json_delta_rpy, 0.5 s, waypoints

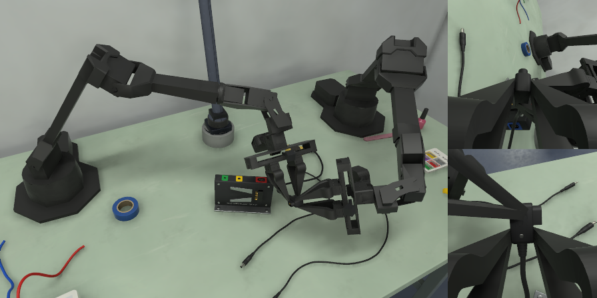R 390 20 126, 65 2 -76, -3 -100 -6, 18. L 417 27 132, -46 -83 -31, -48 -6 88, 13. Camera 778 -288 646, -71 28 -64, 36 93 1

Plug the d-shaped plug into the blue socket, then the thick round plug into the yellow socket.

{"right": {"position": {"x": -0.2, "y": -0.8, "z": 0.1}, "rotation": {"roll": -0.2, "pitch": 0.0, "yaw": -0.1}, "grip": 0.50}, "left": {"position": {"x": -2.5, "y": -2.2, "z": 0.5}, "rotation": {"roll": -0.1, "pitch": 0.1, "yaw": -0.3}, "grip": 0.04}}
